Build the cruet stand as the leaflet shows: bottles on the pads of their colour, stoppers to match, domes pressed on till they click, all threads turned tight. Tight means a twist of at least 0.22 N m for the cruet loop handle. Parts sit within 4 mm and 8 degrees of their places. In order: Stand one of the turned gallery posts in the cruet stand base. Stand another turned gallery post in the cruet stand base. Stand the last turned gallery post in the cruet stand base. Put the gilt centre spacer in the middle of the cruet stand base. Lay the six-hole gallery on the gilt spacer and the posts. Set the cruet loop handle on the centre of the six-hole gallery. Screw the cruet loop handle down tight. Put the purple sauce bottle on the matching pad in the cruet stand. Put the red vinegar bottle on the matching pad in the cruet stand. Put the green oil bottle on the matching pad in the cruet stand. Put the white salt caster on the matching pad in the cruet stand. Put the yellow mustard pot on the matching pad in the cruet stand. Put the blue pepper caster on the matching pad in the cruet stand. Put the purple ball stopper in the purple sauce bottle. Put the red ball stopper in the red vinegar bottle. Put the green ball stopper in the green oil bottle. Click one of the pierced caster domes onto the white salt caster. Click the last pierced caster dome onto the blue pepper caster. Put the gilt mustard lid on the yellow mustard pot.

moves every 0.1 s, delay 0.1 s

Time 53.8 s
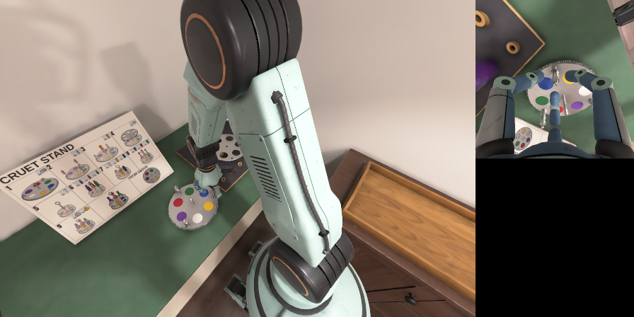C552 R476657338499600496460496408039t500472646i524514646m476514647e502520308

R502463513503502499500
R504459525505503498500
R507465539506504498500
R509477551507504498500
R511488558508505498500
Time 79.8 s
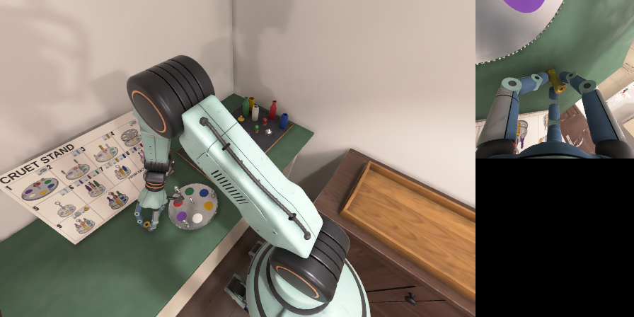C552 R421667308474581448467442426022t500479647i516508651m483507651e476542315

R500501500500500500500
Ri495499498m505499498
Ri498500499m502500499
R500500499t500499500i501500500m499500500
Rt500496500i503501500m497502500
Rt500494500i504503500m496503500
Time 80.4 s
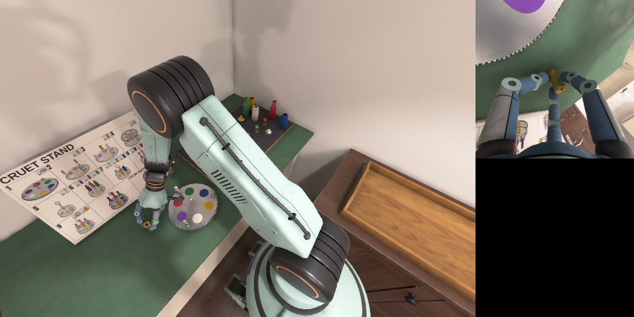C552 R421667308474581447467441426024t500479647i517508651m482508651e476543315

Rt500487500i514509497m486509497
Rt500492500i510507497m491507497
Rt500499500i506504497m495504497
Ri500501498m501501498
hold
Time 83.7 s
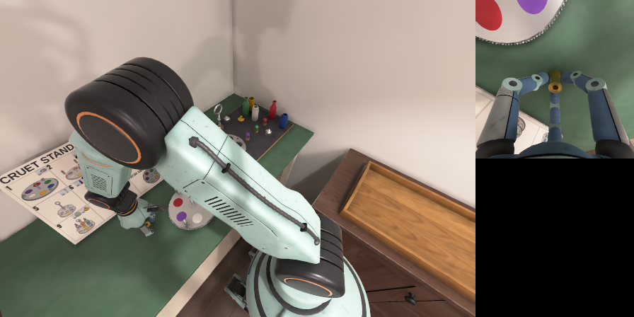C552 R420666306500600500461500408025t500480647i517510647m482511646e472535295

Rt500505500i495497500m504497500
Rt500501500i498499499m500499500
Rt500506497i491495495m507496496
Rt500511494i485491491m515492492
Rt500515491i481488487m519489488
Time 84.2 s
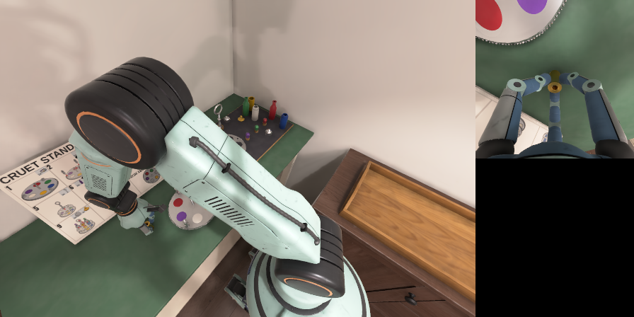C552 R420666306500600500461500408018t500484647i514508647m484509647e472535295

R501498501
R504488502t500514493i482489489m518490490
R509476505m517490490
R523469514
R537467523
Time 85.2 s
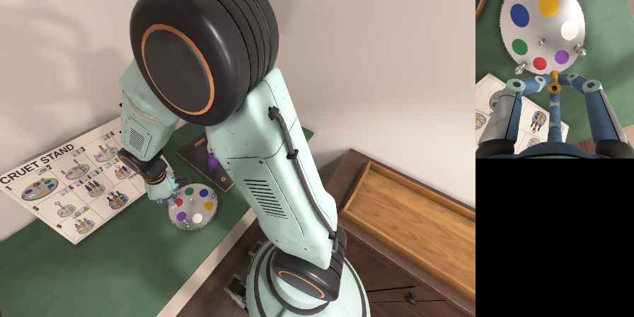C552 R446645322499600500461500408015t500485646i513508646m485509646e497517296

R520505512i483488489
R510507507
R504504503
hold
hold
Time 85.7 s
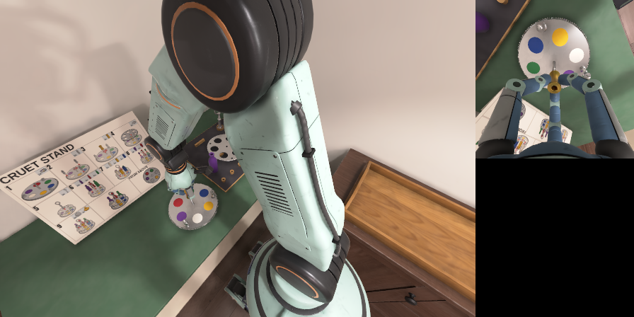C552 R457646328500600500461500408015t500485646i513508646m485509646e502516297

hold
R501506501501500499500
R502513502502500498500
R502518502
R501520501
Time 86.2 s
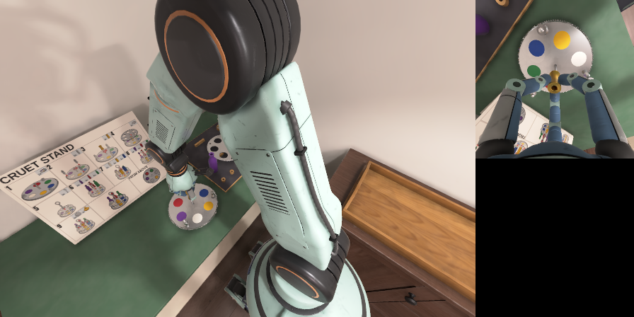C552 R457649329502600502461502408015t500485646i513507646m486508645e500517298

R500529500
R499534500i482490490m512491494
R501530500m515489491
R502519501t500513493i485485489m518487488
R502509501
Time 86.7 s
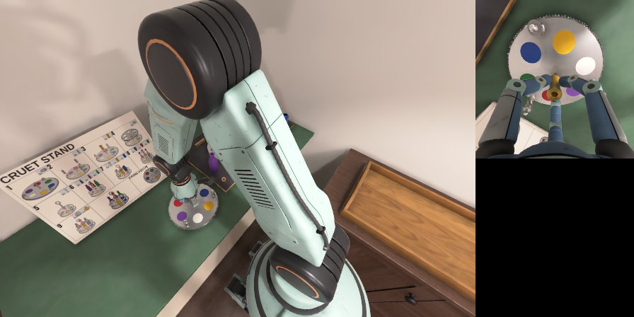C552 R458662329502600502461502408015t500486646i510511646m486511646e492523304

hold
hold
Rt500512494i486484489m520487487
R501499501
R502492501
R502484501
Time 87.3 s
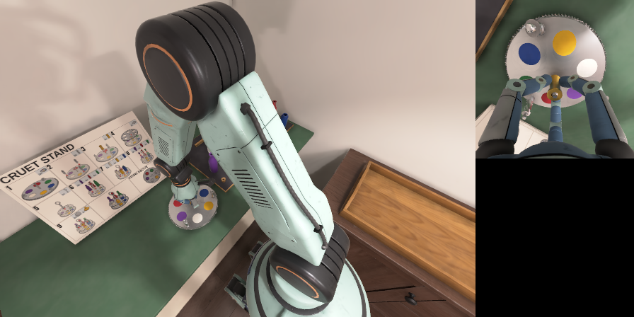C552 R457663329502600502461503408015t500486646i510511645m486511646e491525305

R502478501t500511495
R502477501
R502478501
R502477501
R501480501t499514493m518489488
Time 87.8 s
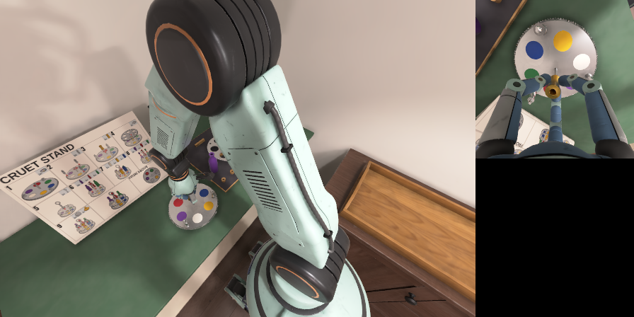C552 R458653329502600502461503408015t500484647i512508646m488510645e497519300

R500484500m516490489
R499490500
R499495500
hold
hold
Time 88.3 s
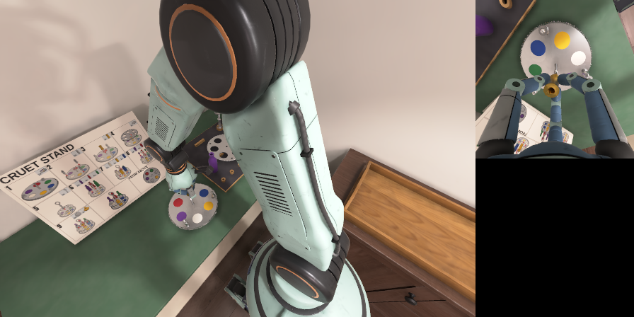C552 R458646329502600502461502408015t500483647i513506646m489509645e501516297

Ri483489489
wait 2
R498493498504500494500
R496489496508500489500
R495502496508500489500
R496518498506500491500m515489489
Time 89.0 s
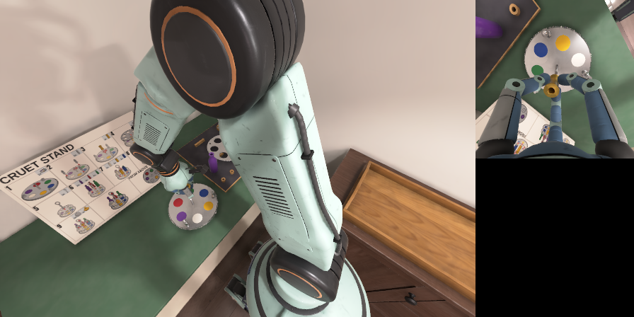C552 R457643329512599509461513409015t500483647i512507646m489509645e500516296

R498518500
R499508500501500498500
R501502499501500499500
hold
hold
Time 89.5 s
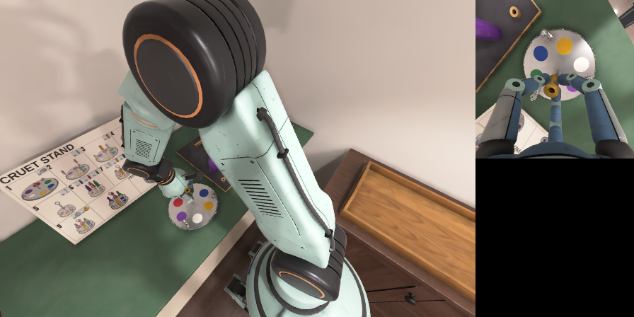C552 R456649328519597514463520409015t500483647i512507646m489509644e493520297

hold
R500506500
R500513499i482490489m515488489
R500518499
R500520500
R501525500
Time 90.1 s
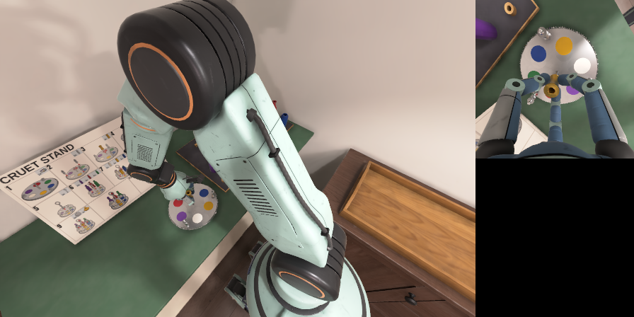C552 R456654328519597514463520409015t500483647i512507646m488509645e490522299

R500528500
R500523500
R500516500
hold
R500502500i484489490
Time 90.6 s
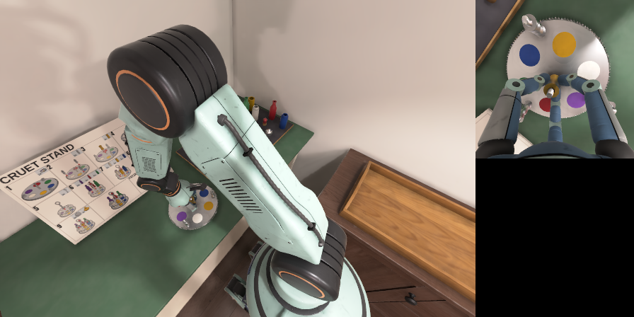C552 R457667328519597514463520409014t500483647i511507645m488509645e482530303

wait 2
Rt500512495i488492493m512491493
Rt500504499i496497498m504497498
Rt500499500i501501500m499501500
R500501500t500497500i503502500m497502500
Rt500495499i504502500m496502500
Rt500483499i516509500m483509501
Rt500474499i525514501m474514502
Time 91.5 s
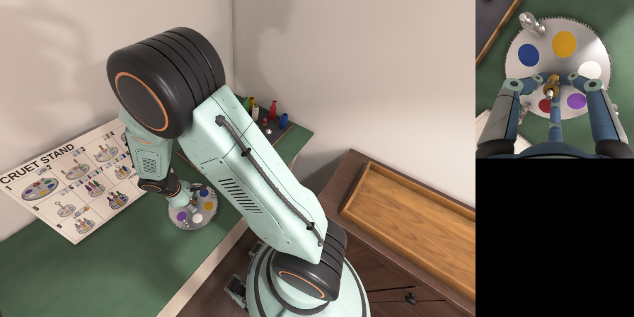C552 R456667328519597514463520409021t500479647i515509646m485510645e482530303

Rt500473499i527516500m473514501
Ri519511500m477512501
Rm478512501
Rt500498500m479512500
Rm478513500
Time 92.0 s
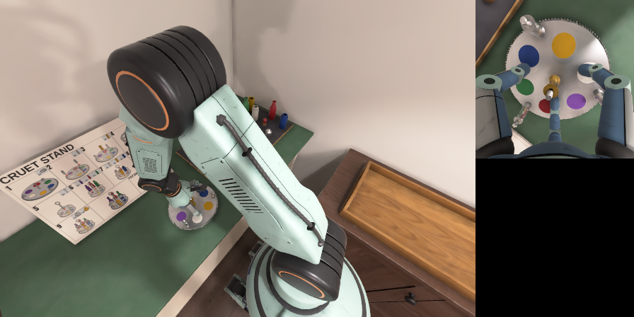C552 R457667328519597514463520409080t500448646i544526646m465520645e482529303

Rm477513500
Rm477513500
Rm477514500
Rm476514499
Rm476515499
Rm475515499
Rm475516498
Rm474516498
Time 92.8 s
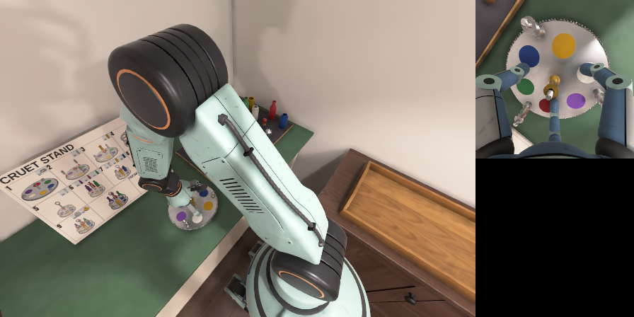C552 R457666328518597514462519409086t500447646i545526646m458523645e482529303

R497502500m474517498
R495494499m473517498
R494485497
R495478496m499501499
R496474497m517490502
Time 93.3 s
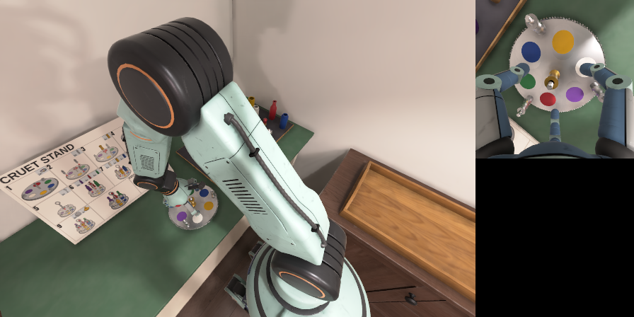C552 R456662327518597514463520409106t500447646i545526646m433539644e484527301

R499468502499499500500m520488502
R503463509
R511462524498498501500
R517466539497497502500m503498500
R521477549497496503500
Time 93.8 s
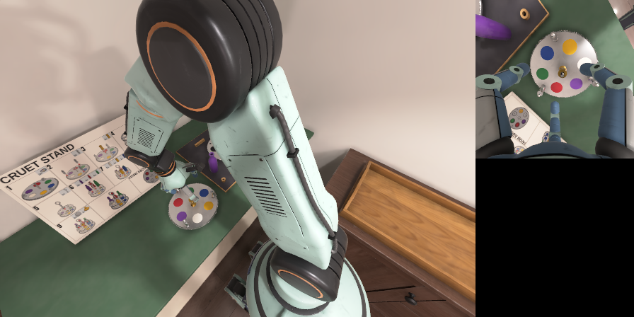C552 R458643334516598512465517408090t500447646i545526646m453527646e496518297

R524489555497496503500
R525496557497496503500
R525499557497496502500
R525499558498496502500
R524499557498496503500
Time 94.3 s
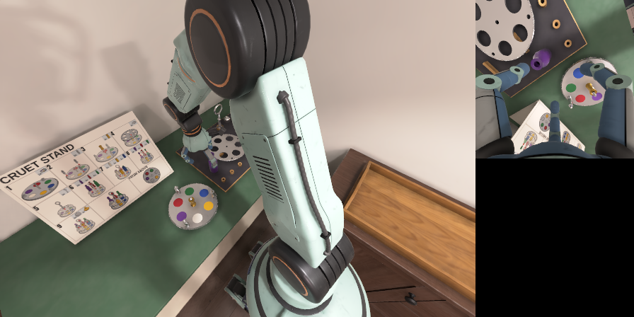C552 R470638365510599506471509405089t500447646i545526646m454527646e504519307

R525500557498496503500
R525504557499496503500
R524514554499496503500
R521525549498496503500
R515539536498497503500
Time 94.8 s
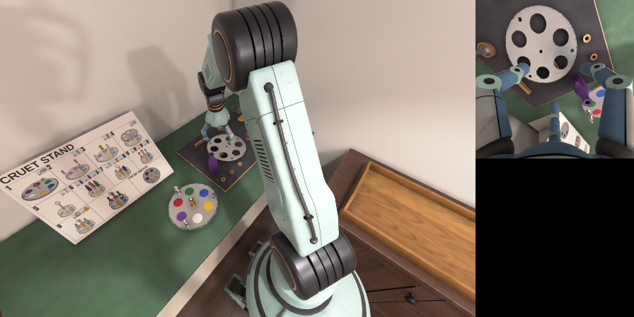C552 R483641395503600502478502402089t500447646i545526646m454527646e507528325

R509549522499497502500
R504543510
R501529503501499501500
R500516499
R500507499
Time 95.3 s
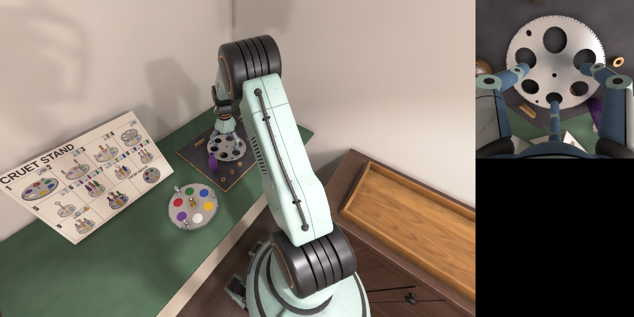C552 R487661404500600500482500402089t500447646i545526646m454527646e506543340

R499503499
hold
hold
R500500500
R500501500
R499509501
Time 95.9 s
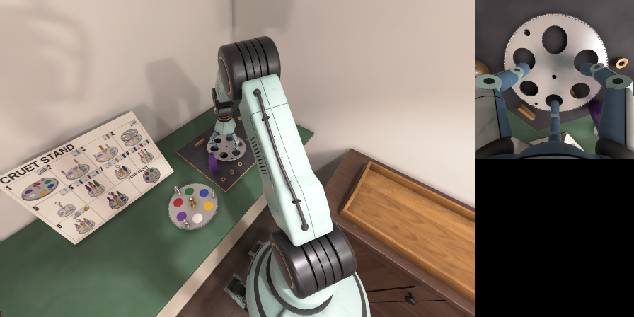C552 R486662404500600500482500402089t500447646i545526646m454527646e506544341

R499516501500501500500
R499517501
R499513500
R500507500
R500503500
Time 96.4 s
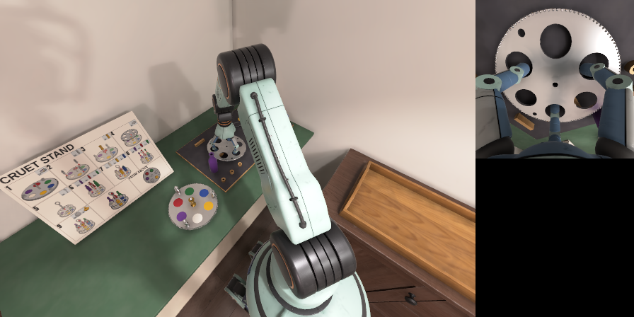C552 R486669404500600500481500402089t500447646i545526646m455527646e505548343

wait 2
Rt500505500i495497500m505497500
hold
Rt500505500
Rt500505500
Rt500500501
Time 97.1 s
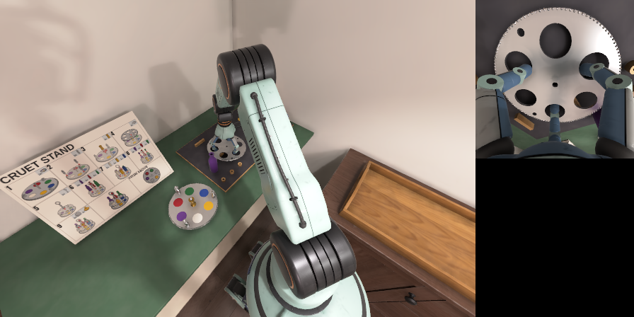C552 R486669404500600500481500402085t500452647i544526646m455526646e505548344

Rt500501500i499499501m501499501
Rt500504499i494497500m506496500
Rt500508499i490494500m510494500
Rt500509499i488493499m512493499
Rt500510499i487493499m512493499
Rt500510498i487492498
Rt500510498i487491498
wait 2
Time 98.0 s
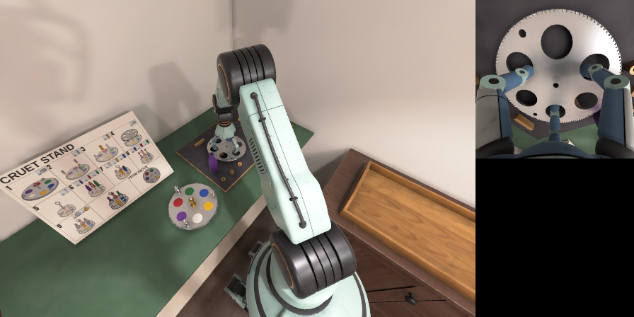C552 R486669404500600500481500402077t500455646i542525646m460523646e505548344

R500500500
R500496500
R500494500
R500494500i489490498m508496499
hold
hold
